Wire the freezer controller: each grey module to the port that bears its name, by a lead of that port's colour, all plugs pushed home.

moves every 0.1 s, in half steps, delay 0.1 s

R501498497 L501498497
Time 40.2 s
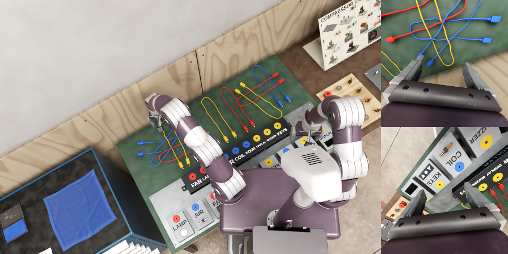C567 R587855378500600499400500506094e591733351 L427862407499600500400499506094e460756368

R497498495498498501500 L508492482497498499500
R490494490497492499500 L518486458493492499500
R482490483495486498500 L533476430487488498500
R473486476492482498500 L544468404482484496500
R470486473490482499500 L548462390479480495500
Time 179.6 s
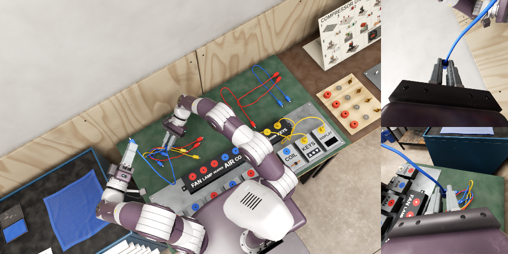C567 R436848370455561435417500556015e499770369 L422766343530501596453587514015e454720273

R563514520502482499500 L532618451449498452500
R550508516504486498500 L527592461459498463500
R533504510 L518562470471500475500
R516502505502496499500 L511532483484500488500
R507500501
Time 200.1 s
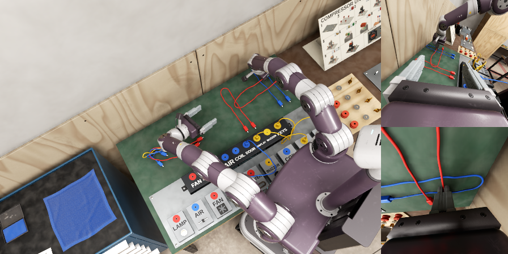C567 R555887478528594521440500580003e566789418 L482836405575521563566485427093e484789330

R460506497
R461508496
R471506497
R480504497
hold
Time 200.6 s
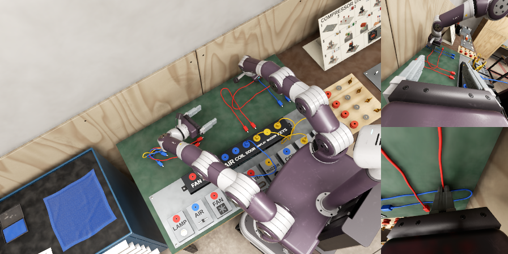C567 R545889477528594521440500580003e560795417 L482836405575521563566485427093e484789330

R498500496500500500517
hold
hold
hold
hold
hold
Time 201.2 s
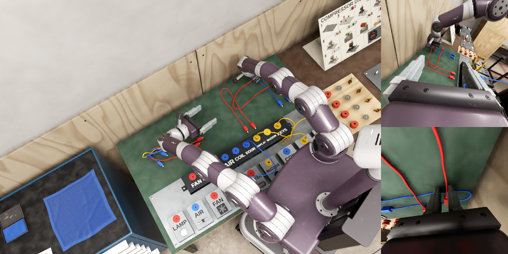C567 R544889477528594520440500580020e560796417 L482836405575521563566485427093e484789330

R502478499
R504462498502500499514
R516464496508500489500
R531476495515500478500
R538482495522500472500
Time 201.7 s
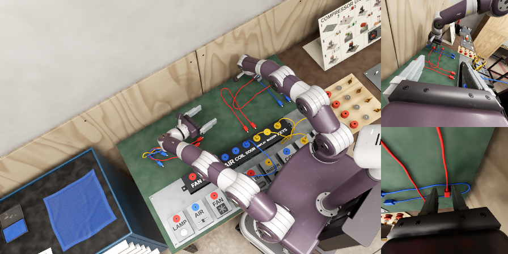C567 R548883477535590526440501580034e559791415 L482836405575521563566485427093e484789330

R535484497522500472500
R521488498513500482500
R507494496505502493500
hold
hold
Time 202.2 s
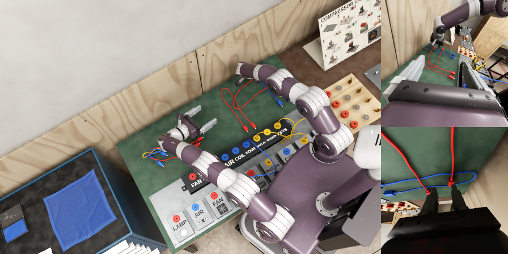C567 R552881477546582534440500580034e558791413 L482836405575521563566485427093e484789330

hold
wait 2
R500502509500500500503
R500506521
R498508526
R498512522
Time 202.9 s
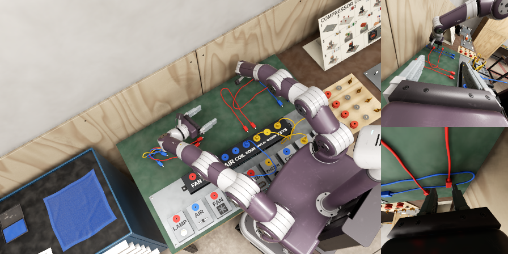C567 R552882480546582534440501580037e558793414 L482836405575521563566485427093e484789330

R498522513
R499530503
R501526497e501532497
R501518497e503526496 Le498504501
hold
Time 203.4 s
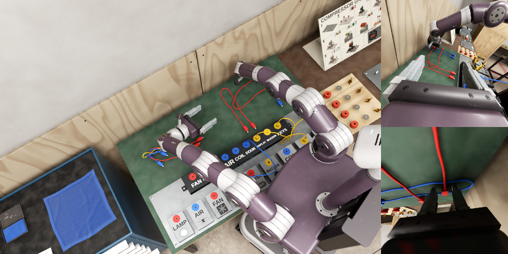C567 R552889483546582534440501580037e558803416 L482836405575521563566485427093e484789330

hold
hold
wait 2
R502502499500500500463
hold
hold
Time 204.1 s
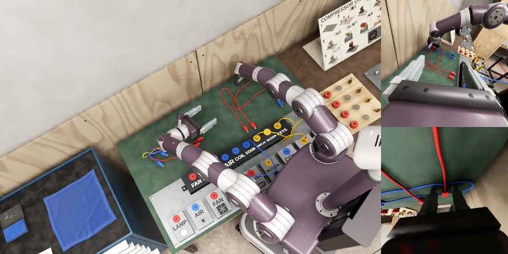C567 R551889483546582534440501580026e558803416 L482836405575521563566485427093e484789330

R503502496
R503492496
R502476495500498500500
R497446490505496497500 L501494497
R488416477512492493500 L501490497501500502500
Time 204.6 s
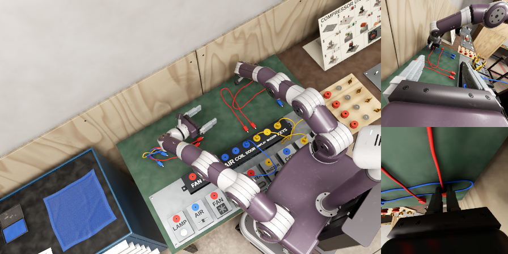C567 R552886483546582535439500579015e558798415 L482836406575521563566485427093e484789330

R476394468517488489500 L501488497
R467382461517488486500 L503486496504500503500
R464378458518488483500 L502484499504502503500
R462376459517488482500 L501484502504502503500
R462376459517486482500 L501486502504502503500
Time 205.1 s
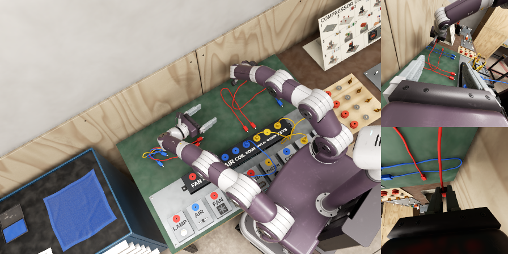C567 R545861475549571550431496572015e555779404 L482834406575521563566487426093e484787330

R461376457519484481500 L502484499504500503500
R460374456522482481500 L504482498504500503500
R461376453523482483500 L504484498502500504500
R459374454522482486500 L503484501502502504500
R459376454522482486500 L503484501504502503500
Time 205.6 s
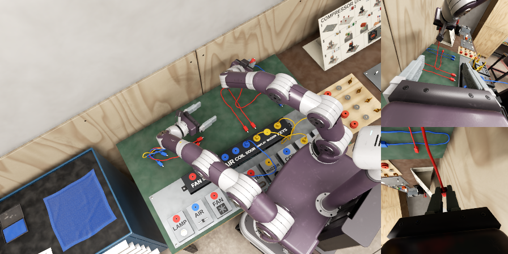C567 R533826463548551571419495558015e553759386 L482830406575521563566491425093e485784330

R459374454522480486500 L503484501504500503500
R459374454524480485500 L502484499504500503500
R460374451525480487500 L502484499504502503500
R460376451525480487500 L503484501504502503500
R459376449525480487500 L503486501502500504500
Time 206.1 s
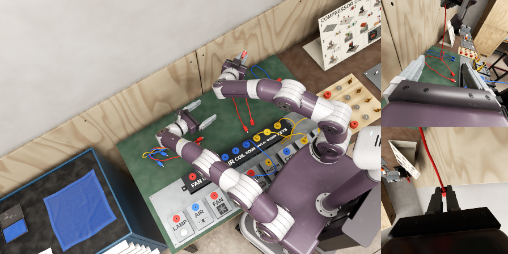C567 R523798453539532586410495543015e556749376 L482826407575521563565495424093e485783330

R459376449526480488500 L503484501502500504500
R459374449526478488500 L503484501504500503500
R461378448524478489500 L504484500504500503500
R466394455522482490500 L504488500504500503500
R475420466517486493500 L502490499
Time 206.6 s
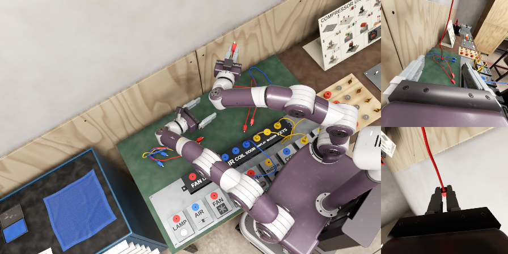C567 R512766439524509597403498524015e561740365 L482823407575521563565498424093e486780330

R488440482511492494500 L502494499501500502500
R496446493
R501448497
R504452498
R504454498 L502498499
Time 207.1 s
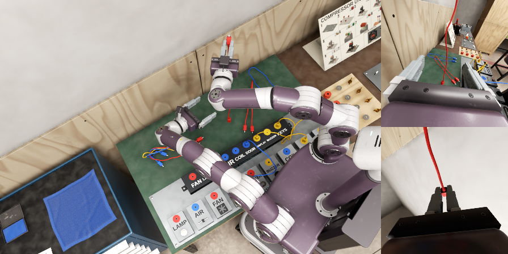C567 R508748435517500598402501517015e564736363 L482822407575521563565500424093e486779330

R502458499
R502460499
R503460501
R504462500
R504468498
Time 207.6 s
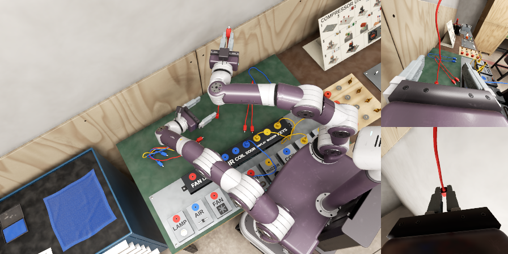C567 R508738435517500598402501517015e565734363 L482822407575521563565500424093e486779330

R504478498
hold
R504496498
hold
hold
